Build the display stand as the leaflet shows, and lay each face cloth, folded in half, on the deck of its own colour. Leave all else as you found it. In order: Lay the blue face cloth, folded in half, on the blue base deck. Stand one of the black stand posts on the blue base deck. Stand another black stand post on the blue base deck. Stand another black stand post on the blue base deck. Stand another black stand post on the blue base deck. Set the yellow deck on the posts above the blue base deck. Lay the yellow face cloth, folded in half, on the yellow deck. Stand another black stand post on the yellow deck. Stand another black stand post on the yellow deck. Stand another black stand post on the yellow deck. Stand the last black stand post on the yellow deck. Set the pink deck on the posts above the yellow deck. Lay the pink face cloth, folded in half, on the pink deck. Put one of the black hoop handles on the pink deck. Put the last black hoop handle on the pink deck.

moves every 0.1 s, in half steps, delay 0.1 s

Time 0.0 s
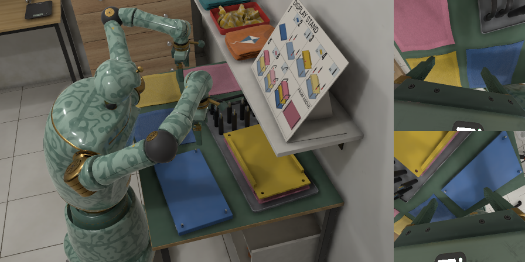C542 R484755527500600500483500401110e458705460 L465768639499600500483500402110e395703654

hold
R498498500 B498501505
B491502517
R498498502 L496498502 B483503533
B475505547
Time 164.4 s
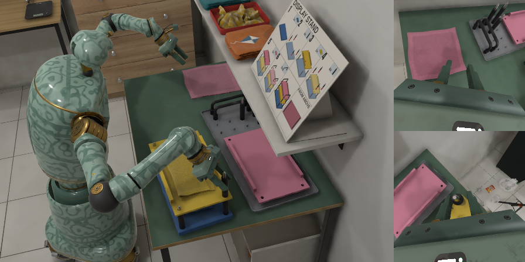C542 R504763474559578482470501405036e412740446 L466766659565575485478500403036e376739714

R475460507
R473454509
R473454511
R473456513
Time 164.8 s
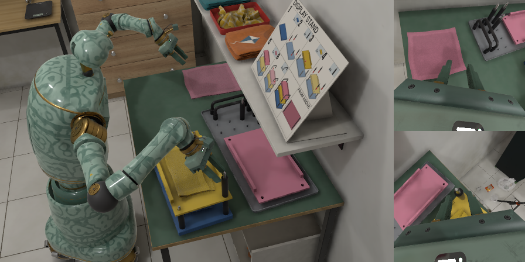C542 R498754476559578482470501405036e412739446 L466766659565575485478500403036e376739714

R479466527500498500500
R489476544500494500500
R499486563500490502500
R505496578500486502500
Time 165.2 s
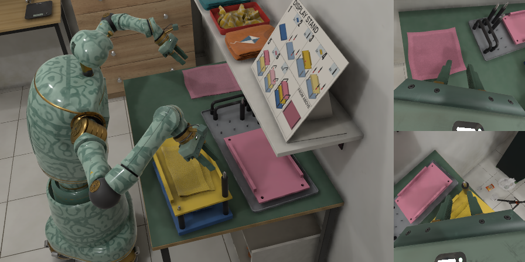C542 R495748483560578484473501404036e414737447 L466766659565575485478500403036e376739714

R508502588500484500500
R508504590500484500500e537468524
R510504591500484500500e542466530
R510504589502484500500e542472532
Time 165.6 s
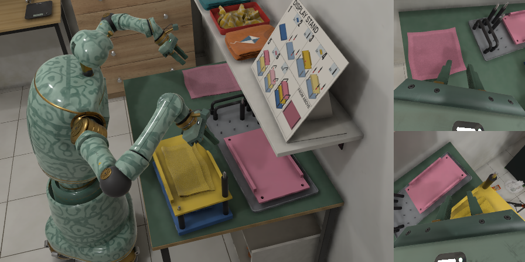C542 R497748503561579490484500401036e422730452 L466766659565575485478500403036e376739714

R510506589502486500500e542468537
R510508589500486500500
R510510589500484500500
R512516587502484500500
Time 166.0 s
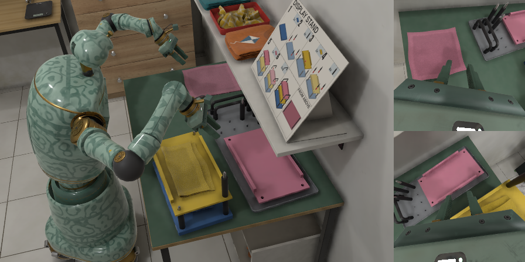C542 R499750523561579497495500400036e432723460 L466766659565575485478500402036e376739714

R514520585502486500500
R514522585502486500500
R512522587500486498500
R512522587500486498500
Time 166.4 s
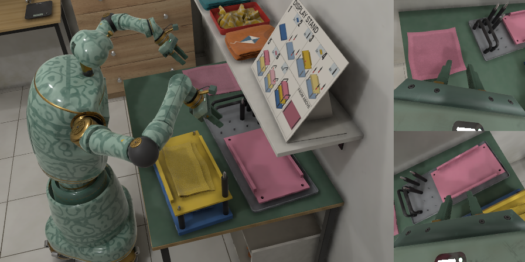C542 R502755542561579504506500400036e442720471 L466766659565575485478500402036e376739714

R514522585502486500500
R513522583502484500500
R514522585500484500500
R514522585500486498500
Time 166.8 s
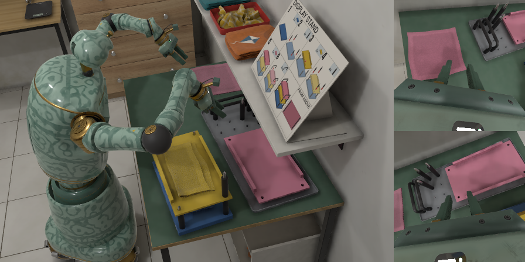C542 R505760562560579510517500401036e451720484 L466766659565575485478500402036e376739714

R515522581502488498500
R516524575502488500500
R518526566500490500500
R521526562500492498500
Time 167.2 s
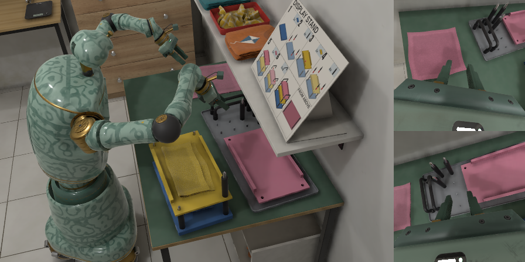C542 R508766579559579516526501403036e458723498 L466766659565575485478500402036e376739714

R523526558500494498500
R522528554500494498500
R522526550502494498500
R519522546502494500500
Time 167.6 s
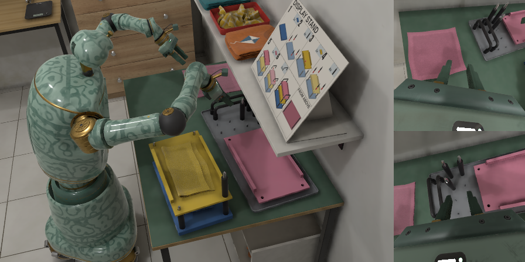C542 R513773593558579519530500405036e461727511 L466766659565575485478500402036e376739714

R516518536500496500500
R511512527500496498500
R506508517
R503504512
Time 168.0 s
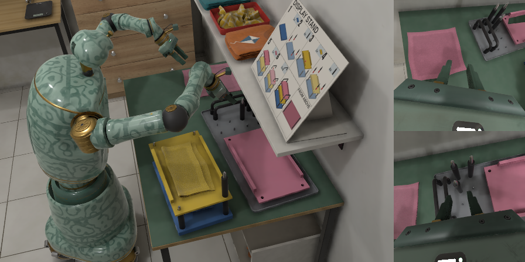C542 R516777600558579521533500406036e463730519 L466766659565575485478500403036e376739714

hold
hold
R500498498
hold
R500500500
